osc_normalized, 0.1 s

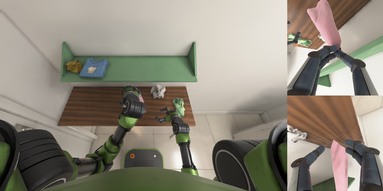R 415 -125 928, 40 58 -71, -86 50 -9, 52, tips 0 -35 145, 12 34 147, -12 34 147. L 469 47 1166, 61 -18 -77, 66 66 37, 0, tips 0 8 146, 12 -2 147, -12 -4 147. Base. Camera 100 0 1721, 52 0 -85, 0 -100 0

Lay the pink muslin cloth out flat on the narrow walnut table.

[0.000, 0.000, 0.000, 0.000, 0.000, 0.000, 0.17, 0.000, 0.000, 0.000, 0.000, 0.000, 0.000, 0.000, 0.000, 0.000, 0.010, -0.006, 0.003, -0.084, -0.018, 0.070, 1.00, 0.000, 0.000, 0.000, 0.000, 0.000, 0.000, 0.000, 0.000, 0.000, 0.000, 0.000, 0.000]
